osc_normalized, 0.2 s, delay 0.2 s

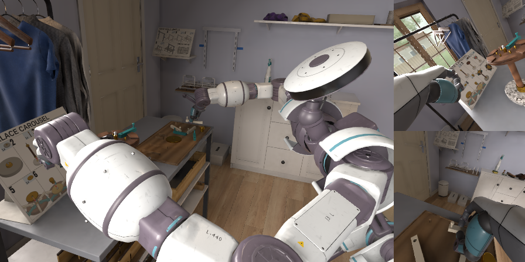R 566 -791 860, 33 -11 -94, -30 -95 1, 1, tips 24 42 132, 28 70 136, 9 55 79. L 912 201 1064, 24 -23 -94, -66 67 -33, 0, tips 45 -96 117, 40 -136 150, 7 -49 81. Base. Camera 538 865 1469, 0 -93 -37, -100 -1 4

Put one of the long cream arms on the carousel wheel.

[0.040, 0.184, 0.119, -0.006, -0.010, 0.232, 1.00, 0.000, 0.000, 0.000, 0.000, 0.000, 0.000, 0.000, 0.000, 0.000, 0.000, 0.000, 0.000, 0.000, 0.000, 0.000, 1.00, 0.000, 0.000, 0.000, 0.000, 0.000, 0.000, 0.000, 0.000, 0.000, 0.000, 0.000, 0.000]
